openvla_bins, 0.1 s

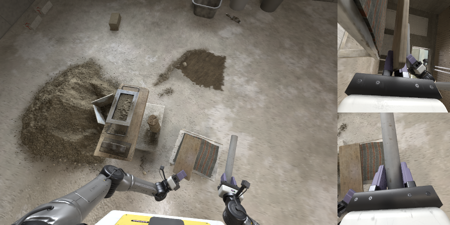R 306 345 673, 26 -38 89, 93 33 -13, 35. L 89 372 788, 84 -51 19, -1 -36 -93, 8. Base. Head 5 69. Camera 1144, 0 -36 -93

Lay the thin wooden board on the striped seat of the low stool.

128 128 128 128 128 128 0 128 130 134 128 128 128 1 128 128 128 128 128
